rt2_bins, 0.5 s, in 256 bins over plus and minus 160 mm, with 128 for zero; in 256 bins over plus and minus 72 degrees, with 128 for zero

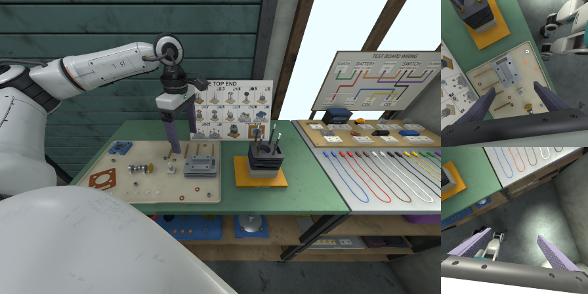R 405 -302 299, 0 0 -100, 0 -100 0, 128. L 400 368 187, -2 -1 -100, -96 -27 3, 106. Base. Head 34 42. Camera 139 47 505, 62 42 -67, 56 -83 0

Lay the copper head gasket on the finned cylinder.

0 128 128 128 128 128 128 0 68 196 101 127 129 105 43 128 128 128 128 128
